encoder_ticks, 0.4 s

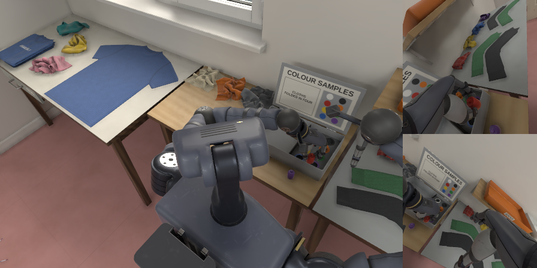R joints 122 50 -85 123 -91 93 -107, 443 -162 352, 0 0 -100, 100 0 0, 96, tips 15 -12 123, 21 106 124, 4 106 125, -13 107 122, -28 104 102. L joints 71 25 -69 108 57 -76 33, 506 -23 142, -1 0 -100, -71 70 0, 19, tips 14 -28 125, 24 -62 126, 6 -62 125, -10 -43 56, -22 -42 51. Torso joints 604. Base. Camera -165 -187 1006, 45 49 -75, 64 -76 -11
3440,2620,1086,3449,1008,3109,827,96,15,-12,123,21,106,124,4,106,125,-13,107,122,-28,104,102,2852,2332,1268,3279,2699,1182,2423,19,14,-28,125,24,-62,126,6,-62,125,-10,-43,56,-22,-42,51,604,0,0,2048

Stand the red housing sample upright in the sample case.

3440,2619,1086,3449,1008,3109,827,96,15,-12,123,21,106,124,4,106,125,-13,107,122,-28,104,102,2868,2325,1293,3108,2711,1222,2344,4,16,-42,122,23,-54,124,6,-57,123,-10,-42,56,-21,-41,51,604,0,0,2048
